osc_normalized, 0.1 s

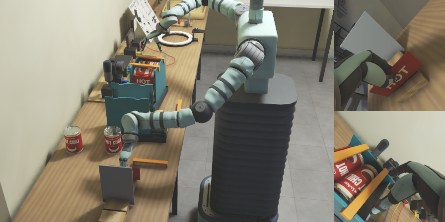R 528 -204 272, 0 0 -100, 100 0 0, 81, tips 13 -10 103, 18 89 104, 3 90 105. L 510 569 75, 1 14 -99, -1 -99 -14, 0, tips 13 -33 103, 18 -43 105, 4 -44 105. Base. Camera 149 1838 1177, 12 -84 -53, -99 -14 -1

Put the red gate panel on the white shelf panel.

[0.000, 0.000, 0.000, 0.000, 0.000, 0.000, -1.00, 0.000, 0.000, 0.000, 0.000, 0.000, 0.000, 0.000, 0.000, 0.000, 0.000, -0.007, 0.011, 0.000, 0.000, 0.000, 1.00, 0.000, 0.000, 0.000, 0.000, 0.000, 0.000, 0.000, 0.000, 0.000, 0.000, 0.000, 0.000]
